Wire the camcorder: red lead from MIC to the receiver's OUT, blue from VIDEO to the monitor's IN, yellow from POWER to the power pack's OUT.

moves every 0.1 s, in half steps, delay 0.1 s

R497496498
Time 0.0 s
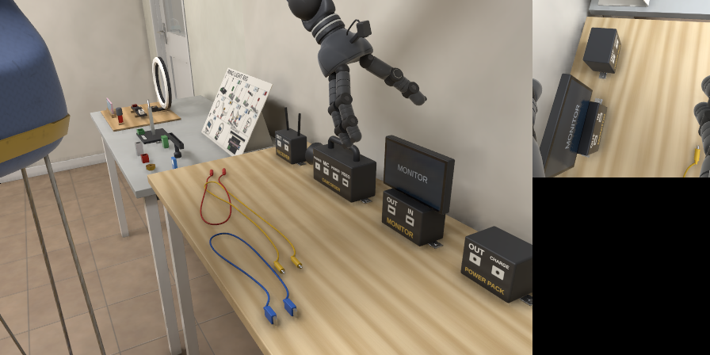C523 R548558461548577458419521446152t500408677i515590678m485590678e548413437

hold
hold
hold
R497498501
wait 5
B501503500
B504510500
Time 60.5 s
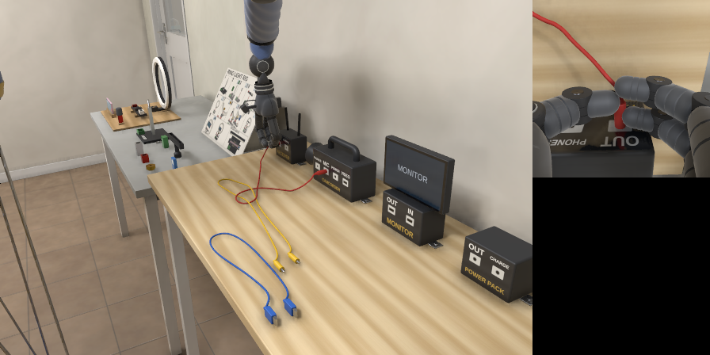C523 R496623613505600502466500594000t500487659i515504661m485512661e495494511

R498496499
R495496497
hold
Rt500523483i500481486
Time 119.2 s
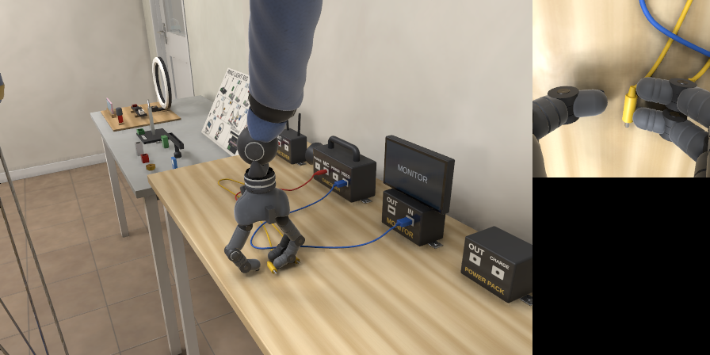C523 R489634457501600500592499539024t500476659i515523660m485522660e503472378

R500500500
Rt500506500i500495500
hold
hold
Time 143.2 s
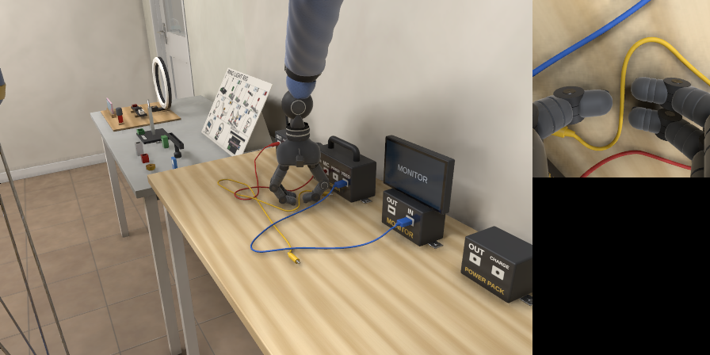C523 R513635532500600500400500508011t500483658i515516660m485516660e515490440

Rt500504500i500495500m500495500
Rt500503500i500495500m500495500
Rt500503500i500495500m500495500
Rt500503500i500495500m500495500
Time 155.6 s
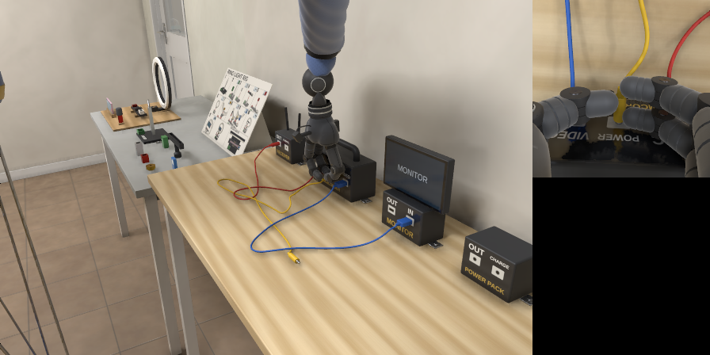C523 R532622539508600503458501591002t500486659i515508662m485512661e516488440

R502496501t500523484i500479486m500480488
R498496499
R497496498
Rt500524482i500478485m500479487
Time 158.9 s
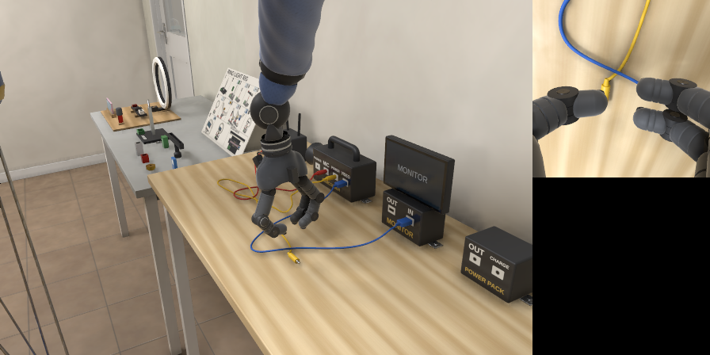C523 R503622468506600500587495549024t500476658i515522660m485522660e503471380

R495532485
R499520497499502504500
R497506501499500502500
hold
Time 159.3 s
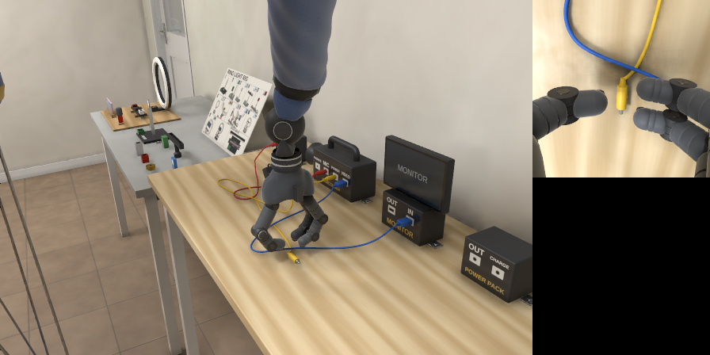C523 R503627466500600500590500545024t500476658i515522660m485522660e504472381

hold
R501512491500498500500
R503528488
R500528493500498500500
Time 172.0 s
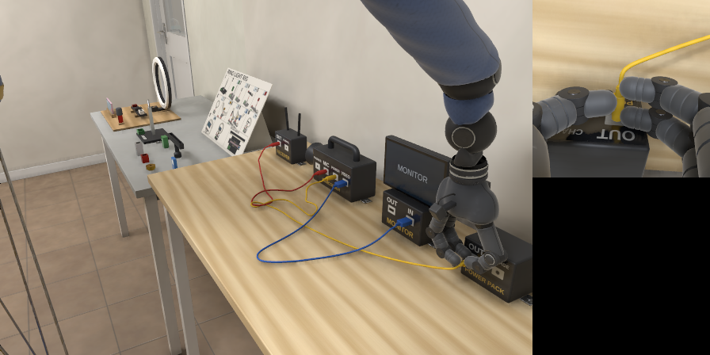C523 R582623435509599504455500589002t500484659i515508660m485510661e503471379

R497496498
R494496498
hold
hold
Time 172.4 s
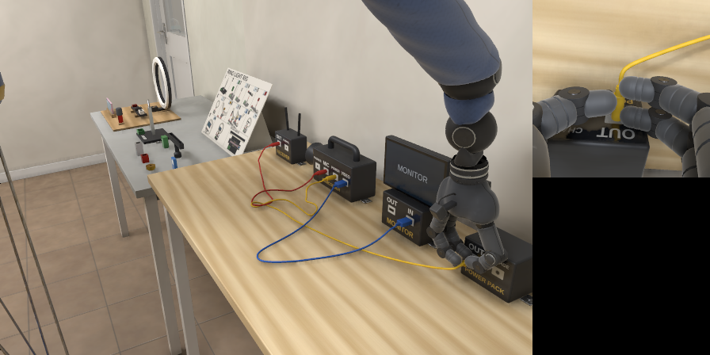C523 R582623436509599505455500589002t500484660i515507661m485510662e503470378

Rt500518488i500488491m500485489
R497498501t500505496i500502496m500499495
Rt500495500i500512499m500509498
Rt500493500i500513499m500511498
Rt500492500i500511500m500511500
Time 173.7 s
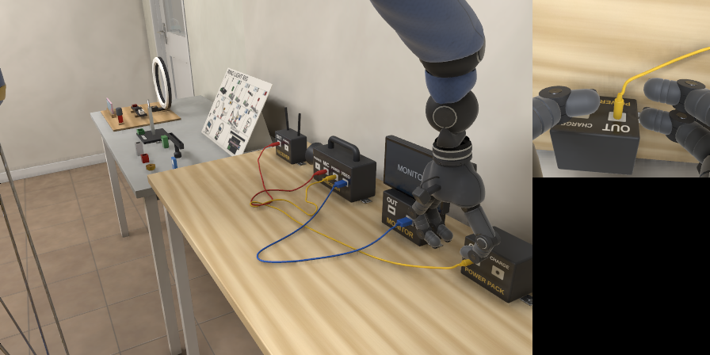C523 R570610430518598503456506590045t500465660i515533661m485532661e492457360

R425424472490502453500i500502500e441444430
R427426473489500452500
R442442479489498462500
R459460485493498474500
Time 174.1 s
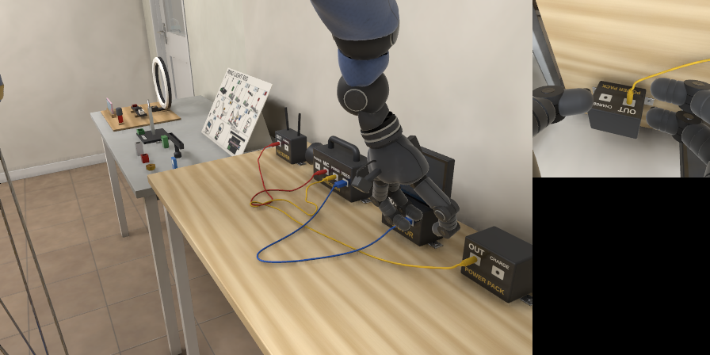C523 R555594424550587495463526589050t500463660i515535662m485535662e480446348

R481480492497500486500
hold
hold
hold
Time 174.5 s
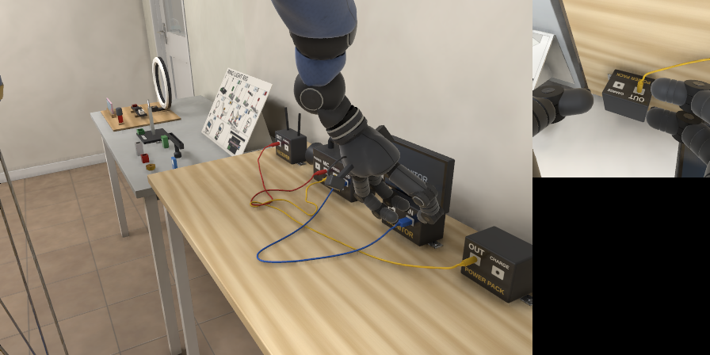C523 R552590422557582494465531588050t500463660i515536662m485535662e479444346

hold
hold
hold
hold
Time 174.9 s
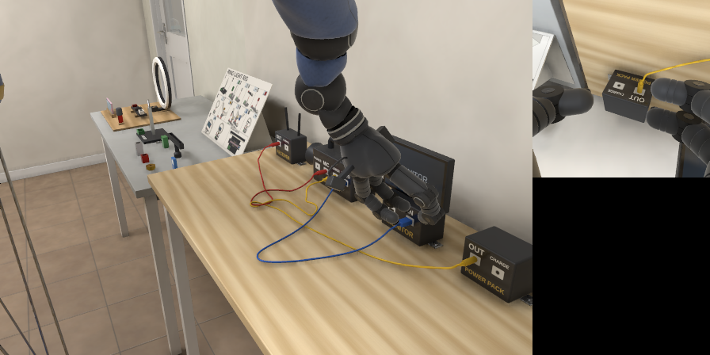C523 R552590422557582493465531588050t500463660i515536662m485535662e479444346

hold
R497496501
hold
hold
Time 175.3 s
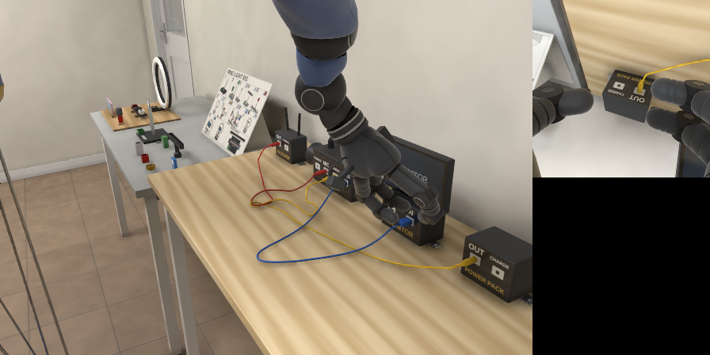C523 R552590422557582493465531588050t500463660i515536662m485535662e479444346

done
